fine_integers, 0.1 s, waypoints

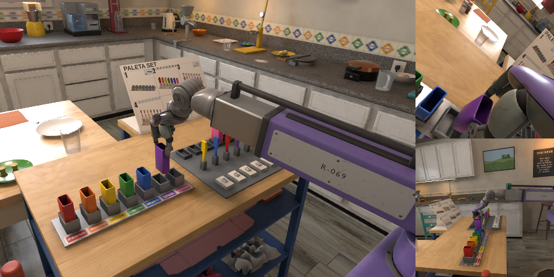R 726 165 142, 1 0 -100, 100 3 1, 23, tips 15 15 122, 15 73 123, 7 33 70, -8 28 64, -17 31 57. Base. Camera 25 564 589, 69 -57 -46, -62 -78 4
72596,16516,14241,21804,22535,106,2283,1512,1509,12205,1503,7308,12288,705,3276,6999,-775,2835,6429,-1691,3113,5680,0,0,0

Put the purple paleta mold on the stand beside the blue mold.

71699,18248,13389,21732,22549,-76,757,1606,2791,11995,1622,6067,12179,703,3300,6968,-795,2841,6255,-1625,3078,5808,0,1,1
